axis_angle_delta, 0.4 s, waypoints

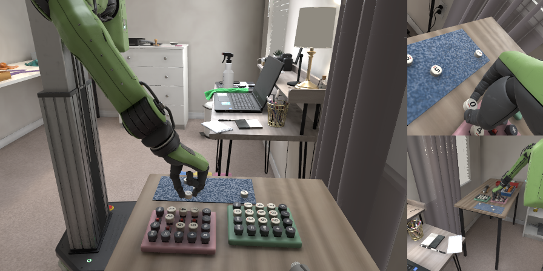R 344 -558 57, -6 -1 -100, 97 23 -6, 7, tips 15 31 124, 15 62 125, 7 45 65, -10 42 58. Base. Camera 335 -1141 434, 7 93 -37, 100 -7 1

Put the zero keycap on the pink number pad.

position: -5.4 -4.6 2.4; rotation: 0.07 -0.12 0.99 20.7; gripper: 0.0; thumb: 0.1 1.0 -0.2; index: 0.2 -1.0 -0.4; middle: 0.0 0.0 -0.2; ring: 0.0 0.0 -0.1
base: 0.0 0.0 0.0
